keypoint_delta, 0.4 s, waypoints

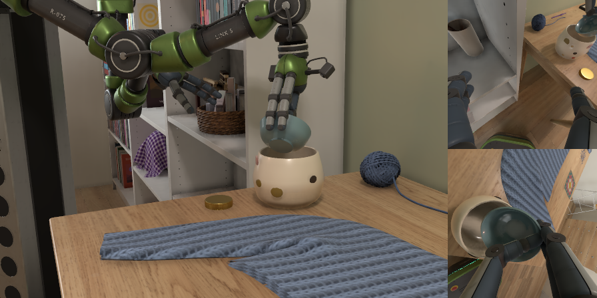R 103 199 987, -23 78 -58, -37 -62 -69, 0, tips 0 20 128, 12 30 157, -12 31 157. L -55 201 1291, 72 65 -25, -33 0 -95, 126, tips 0 87 139, 12 -85 140, -12 -85 140. Camera 350, -1 24 97, 100 3 0

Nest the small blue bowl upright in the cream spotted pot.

R514546501501516527497514518t500510491i504484499m497483499 L500500500t500500500i500499500m500500500
